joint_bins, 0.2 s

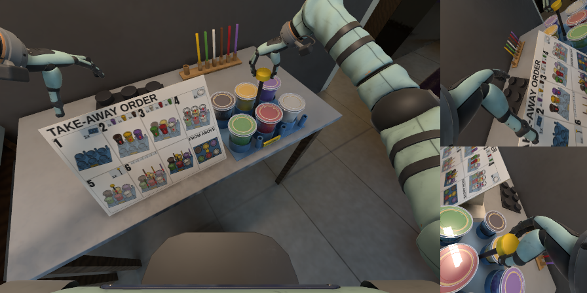R joints 74 37 -38 59 115 -93 -11, 621 -133 237, -1 -1 -100, 38 93 -1, 42, tips 12 8 105, 20 62 106, 6 62 106. L joints 63 102 -41 129 110 -74 59, 417 295 325, 0 -1 -100, -97 24 0, 81, tips 13 24 95, 18 -102 96, 3 -103 97. Torso joints 288. Base. Head 0 52. Camera 110 2 584, 55 0 -83, 0 -100 0

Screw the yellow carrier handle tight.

124 145 108 174 74 160 231 82 128 132 127 128 126 128 128 127 127 128 129 128 128 128 129 127 255 128 128 128 128 128 128 128 128 128 128 128 128 128 128 128
